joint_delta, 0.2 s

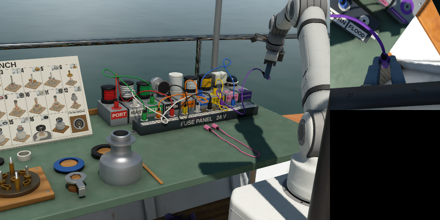R joints 33 44 65 4 54 102, 683 -385 1029, 27 -11 -95, 64 -71 27, 16. Torso joints 497. Camera -517 771 1429, 82 -46 -34, -48 -88 3

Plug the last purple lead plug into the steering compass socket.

R535521468683501478484
